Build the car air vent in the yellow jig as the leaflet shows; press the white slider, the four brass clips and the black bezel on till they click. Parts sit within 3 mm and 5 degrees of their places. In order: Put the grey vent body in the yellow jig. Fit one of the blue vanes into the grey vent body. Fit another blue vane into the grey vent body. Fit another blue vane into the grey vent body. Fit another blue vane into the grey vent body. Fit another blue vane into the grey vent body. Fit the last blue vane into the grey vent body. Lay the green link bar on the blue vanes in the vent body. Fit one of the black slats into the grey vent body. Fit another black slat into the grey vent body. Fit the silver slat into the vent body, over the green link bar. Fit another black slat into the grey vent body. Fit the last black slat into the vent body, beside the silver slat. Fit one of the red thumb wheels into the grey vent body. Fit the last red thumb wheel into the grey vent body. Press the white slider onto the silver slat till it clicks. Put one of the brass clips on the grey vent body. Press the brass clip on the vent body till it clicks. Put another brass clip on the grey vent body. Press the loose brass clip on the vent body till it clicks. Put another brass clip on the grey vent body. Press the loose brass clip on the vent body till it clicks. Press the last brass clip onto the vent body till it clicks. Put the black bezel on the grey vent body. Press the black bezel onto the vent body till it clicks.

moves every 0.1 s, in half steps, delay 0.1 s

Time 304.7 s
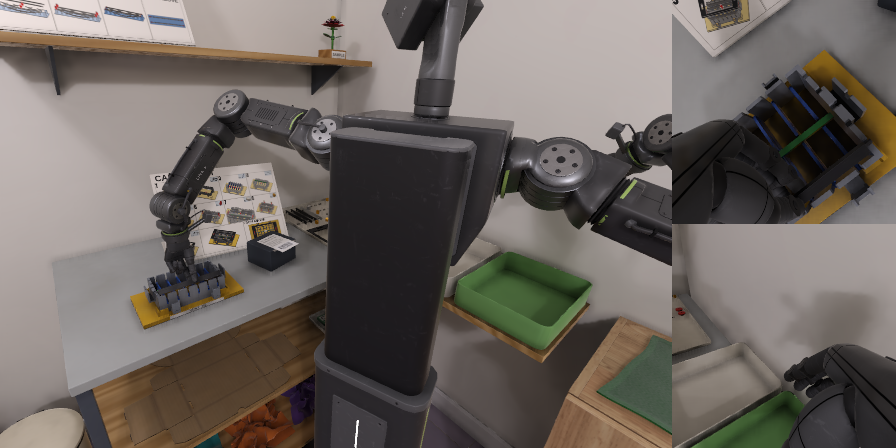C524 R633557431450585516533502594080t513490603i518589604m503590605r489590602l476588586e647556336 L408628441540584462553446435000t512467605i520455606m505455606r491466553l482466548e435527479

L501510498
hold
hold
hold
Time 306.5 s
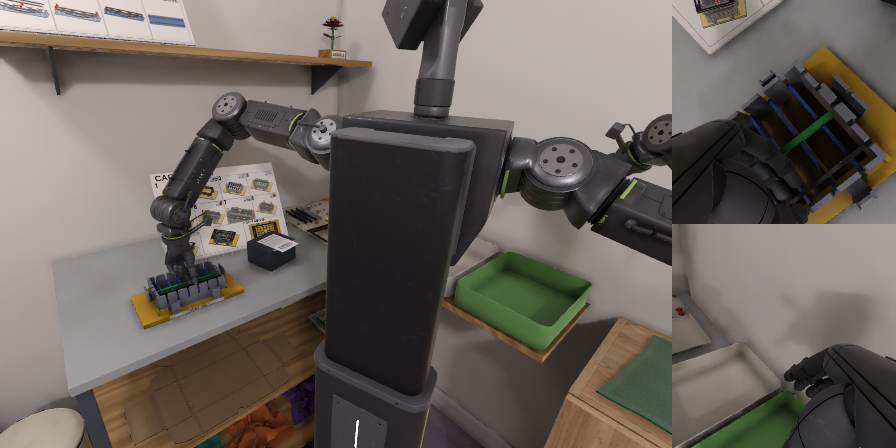C524 R633557431450585516533502594080t513490603i518589604m503590605r489590602l476588586e647556336 L408630441540584462553446435011t512472605i520449605m505449605r492466555l482466549e434528479

L505472498511500511500
L508474497518502520500
L510478496524502527500
L509482493527502530500
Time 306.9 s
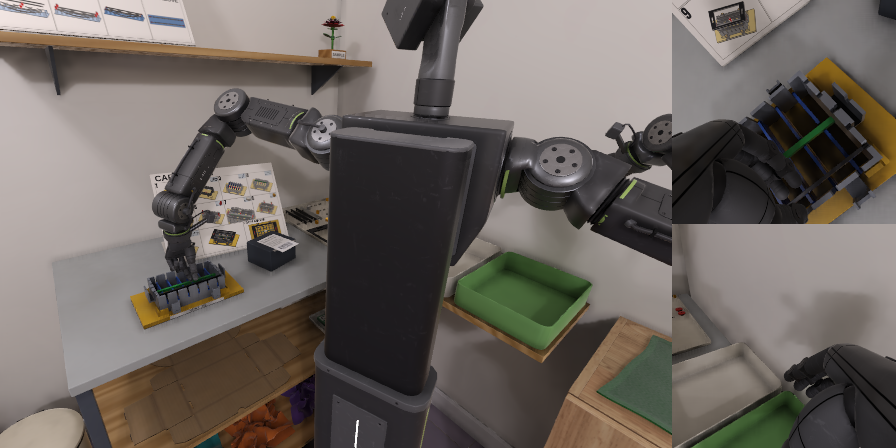C524 R633557431450585516533502594080t513490603i518589604m503590605r489590602l476588586e647556336 L409626441531590470557457431011t512472605i520449605m505449605r492466555l482467550e436526480

L507486492525502530500
L507488492521502528500
L505490493517502522500
hold
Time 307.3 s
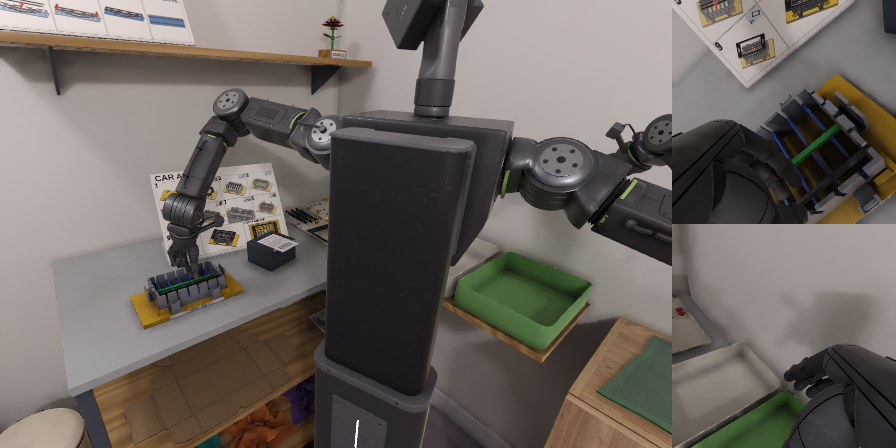C524 R633557431450585516533502594080t513490603i518589604m503590605r489590602l476588586e647556336 L409624440517597481562474426011t512472605i520449605m505449605r492466555l482467550e435526479

hold
hold
hold
L502482516
L503462534501498498500
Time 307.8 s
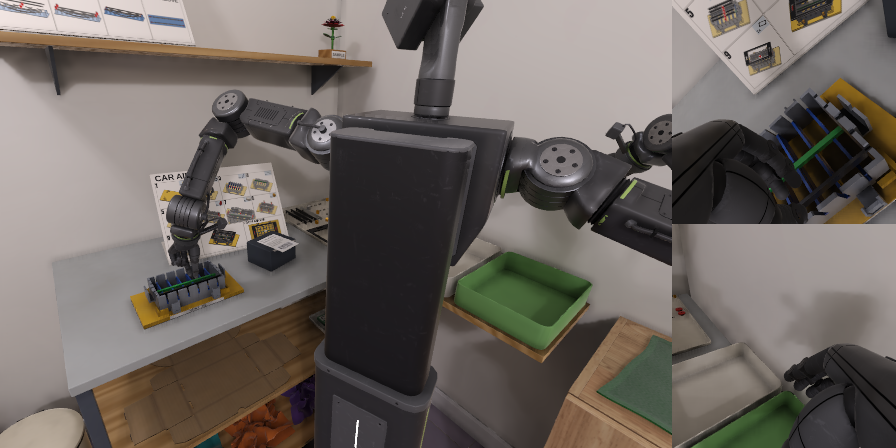C524 R633557431450585516533502594080t513490603i518589604m503590605r489590602l476588586e647556336 L409624440513598484562479425011t512472605i520449605m505449605r492466555l482467550e434527479

L507444557499486497500
L509434573498474495500e559412541
L511428584496464494500
L510424591495458491500
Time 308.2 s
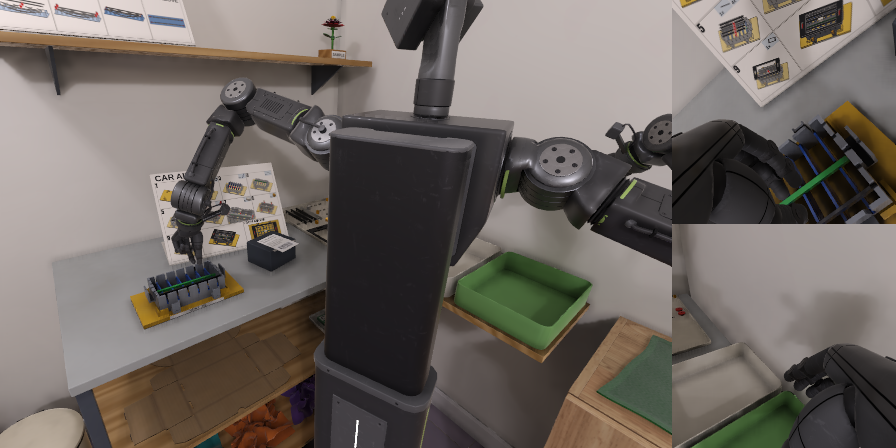C524 R633557431450585516533502594080t513490603i518589604m503590605r489590602l476588586e647556336 L410616448515598484567478429011t512472605i520449605m505449605r492466555l482467550e441518484

L509424590495456491500
L508424587494456493500
L508424587489462500500
L506420587486470507500
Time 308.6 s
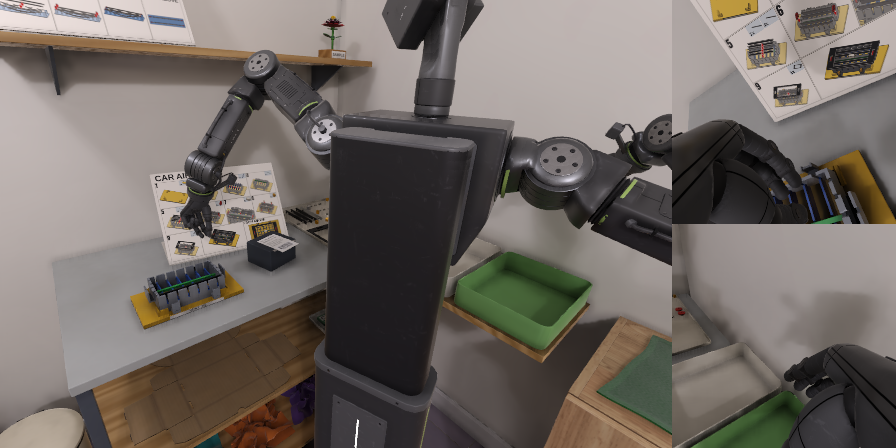C524 R633557431450585516533502594080t513490603i518589604m503590605r489590602l476588586e647556336 L412604463524596486581473449011t512472605i520449605m505449605r492466555l482467550e455502490

L504416586480482518500
L503414583477490525500
L501426572477494525500
L500444554483496521500
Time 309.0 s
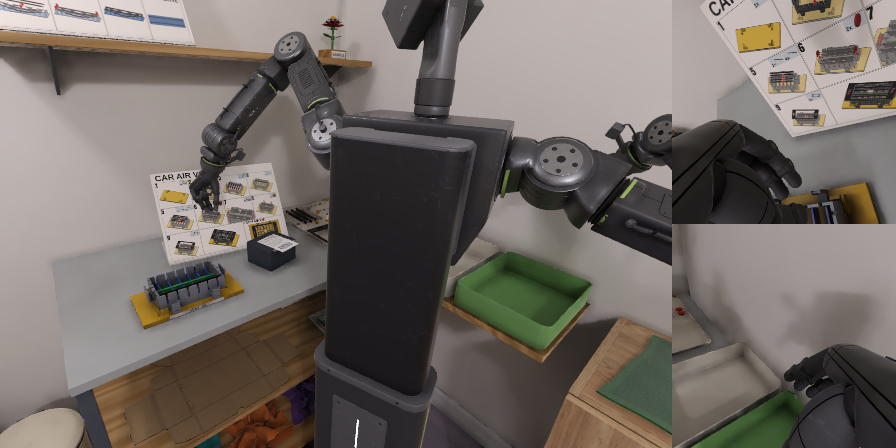C524 R633557431450585516533502594080t513490603i518589604m503590605r489590602l476588586e647556336 L413590478519596479589475463011t512472605i520449605m505449605r492466555l482467550e475491494

L498468532490498513500
hold
hold
hold
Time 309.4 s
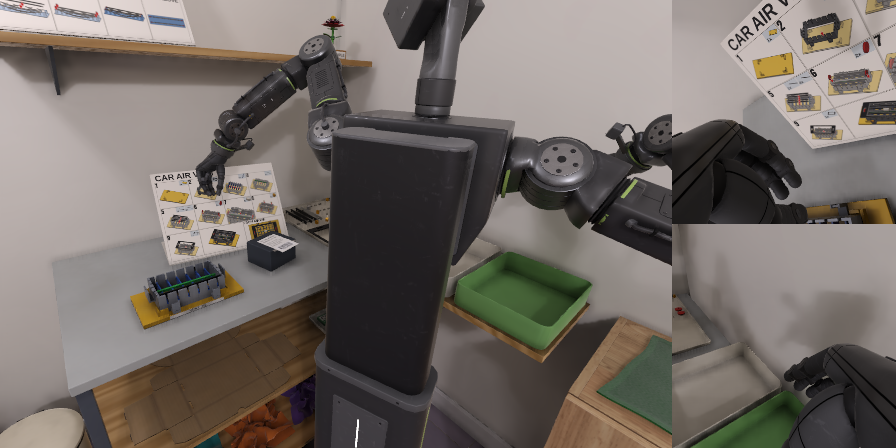C524 R633557432450585516533502594080t513490603i518589604m503590605r489590602l476588586e647556336 L413583485509595471592481466011t512472605i520449605m505449605r492466555l482467550e488493498

hold
hold
B503501495
B514505482
